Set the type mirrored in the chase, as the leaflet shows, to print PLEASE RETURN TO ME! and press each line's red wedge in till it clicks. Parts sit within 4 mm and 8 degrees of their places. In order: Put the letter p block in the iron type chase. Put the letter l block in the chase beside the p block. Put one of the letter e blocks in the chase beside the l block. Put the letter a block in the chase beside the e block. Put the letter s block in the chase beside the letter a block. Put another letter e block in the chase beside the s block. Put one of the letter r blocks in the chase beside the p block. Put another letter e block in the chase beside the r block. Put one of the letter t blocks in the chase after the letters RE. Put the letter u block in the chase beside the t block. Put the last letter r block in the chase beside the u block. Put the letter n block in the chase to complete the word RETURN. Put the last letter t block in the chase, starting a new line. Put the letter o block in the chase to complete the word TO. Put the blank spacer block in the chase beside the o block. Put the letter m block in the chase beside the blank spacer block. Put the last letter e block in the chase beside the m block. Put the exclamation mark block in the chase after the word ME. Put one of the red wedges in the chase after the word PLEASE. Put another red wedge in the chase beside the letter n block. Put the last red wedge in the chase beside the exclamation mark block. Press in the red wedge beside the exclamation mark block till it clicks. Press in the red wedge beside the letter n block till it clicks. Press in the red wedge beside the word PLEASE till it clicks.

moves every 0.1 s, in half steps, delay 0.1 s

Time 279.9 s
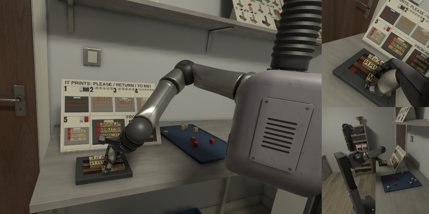C514 R465589392468594489465499594016t514519604i513558605m506538553r491537547e524509428

R501498498t500501500i500505500
R501492498
R498484499
R500474500t500501500
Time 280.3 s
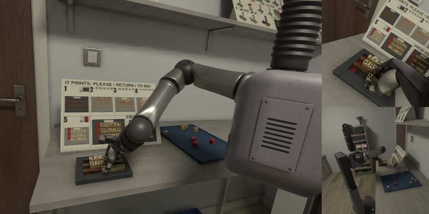C514 R465587392468594489465499594017t514520604i513561605m506538553r491537547e524508428

R509462512499500497500
R530448537502500492500i500499500m500500501r500499501
R552440567502498488500t499500500i500497500m500499505r500499504e575454554
R572442594503498481500t499499500e601456566
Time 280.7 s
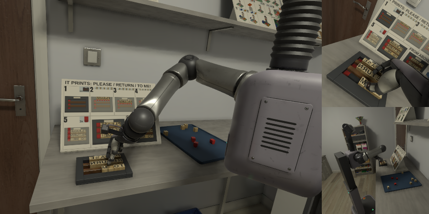C514 R469579398472595489465500594016t514521604i513561605m506538554r491536548e531502433

R582448608504500480500m500500505r500499504e619460566
R588452616504500480500i499499500m499500505r501499504e631468560
R588456618504500480500r501499504e642480552
R589458621504500480500m500499503e648492541
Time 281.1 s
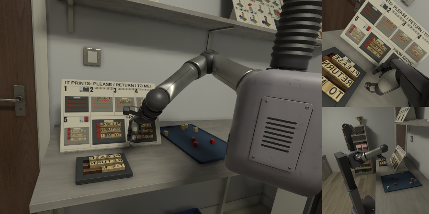C514 R484571419483598491464502593016t513520604i513560605m505537561r492534553e554496444

R589462621503500481500r500499502e649510531
R588464623505500482500m500500501e646526520
R586466624504500484500
R585468625504500484500
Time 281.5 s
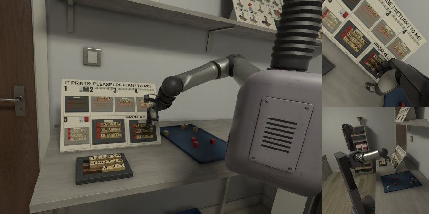C514 R501564441494600493465504593015t513520604i512560605m505536562r492534555e580500448

R584470627505500487500
R584474627505500487500
R583476629504498488500
R582480631504500488500
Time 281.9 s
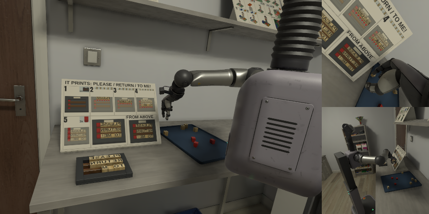C514 R516559465501600495465505593015t513520604i512560605m505537562r492533555e600512446

R580482634505500491500
R579486636506500494500
R576492637
R573496637505500498500
